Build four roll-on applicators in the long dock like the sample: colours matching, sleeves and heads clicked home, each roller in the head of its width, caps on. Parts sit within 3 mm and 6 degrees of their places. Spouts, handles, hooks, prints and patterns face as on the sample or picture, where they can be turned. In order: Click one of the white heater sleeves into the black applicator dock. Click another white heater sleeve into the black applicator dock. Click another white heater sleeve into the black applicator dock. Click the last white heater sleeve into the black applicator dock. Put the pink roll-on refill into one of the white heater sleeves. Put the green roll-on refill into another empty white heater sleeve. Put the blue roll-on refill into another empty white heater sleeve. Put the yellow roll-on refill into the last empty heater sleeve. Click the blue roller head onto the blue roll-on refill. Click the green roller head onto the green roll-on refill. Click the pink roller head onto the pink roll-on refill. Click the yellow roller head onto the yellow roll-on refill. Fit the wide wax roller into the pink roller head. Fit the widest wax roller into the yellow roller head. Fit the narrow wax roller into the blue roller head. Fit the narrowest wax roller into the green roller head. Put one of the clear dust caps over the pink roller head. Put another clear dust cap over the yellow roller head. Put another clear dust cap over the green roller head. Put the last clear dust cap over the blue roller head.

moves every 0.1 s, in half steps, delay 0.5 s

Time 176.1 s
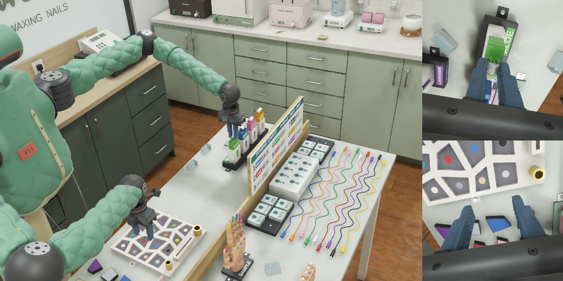C535 R419781513500600500586500449051e391681399 L501777649501600500415501552015e404689726

hold
hold
hold
hold
L495486498
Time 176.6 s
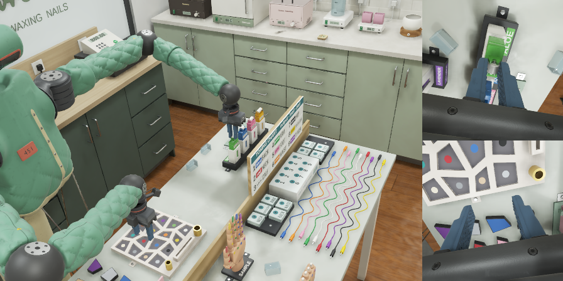C535 R418781513500600500586500449051e391681399 L501778649501600500415501552016e404689726

L490466498
L477454498500502500500
L459456497500504500500
L438476496500506500500
L420502493500508500500
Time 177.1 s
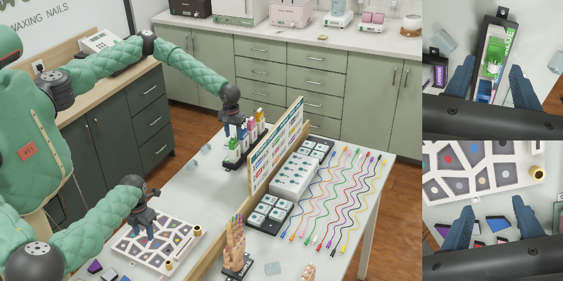C535 R419781513500600500586500449051e391681399 L501778649501600500415501552046e404689726

L409528494500510500500
L404546494500510500500
L407556495501510502500
L409560494501510502500
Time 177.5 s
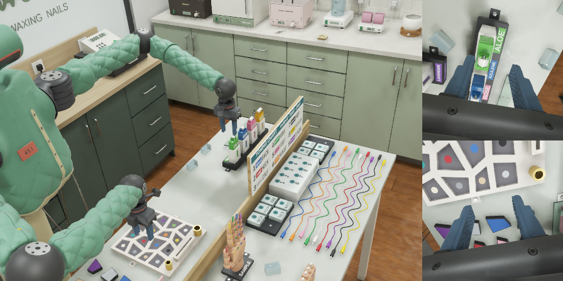C535 R419781513500600500586500449051e391681399 L495770649501600500416501554046e400688729

L411566493500510500500
L415568493500508500500
L423568496501508502500
L439564497501506502500
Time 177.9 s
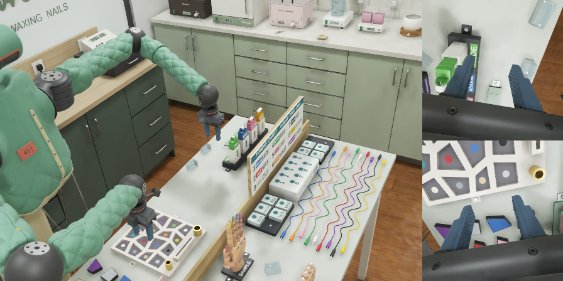C535 R418781513500600500586500449051e391681399 L476777648501600500420501559046e390688734

L459552497500504500500
L479538497
L490522498
hold
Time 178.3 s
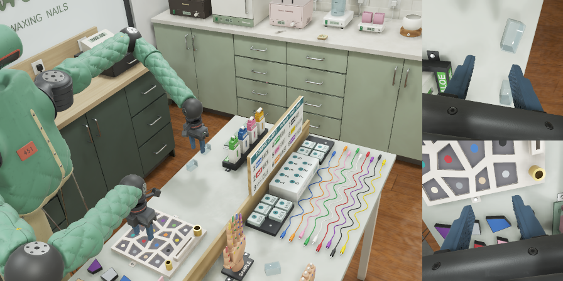C535 R418781513500600500586500449051e391681399 L458792647501600500424500565046e384688736

hold
L497496499
hold
L498504501
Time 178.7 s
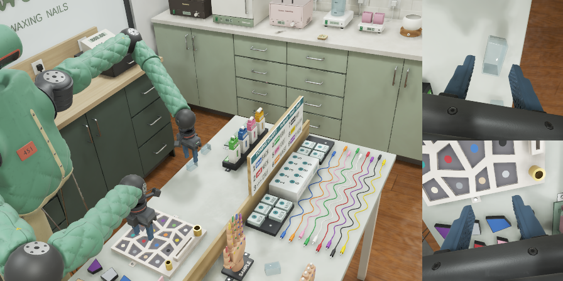C535 R419781513500600500586500449051e391681399 L451803646500600500426500567046e384689736

L498516501
L498526501
L498532501
L498530501
L497522499
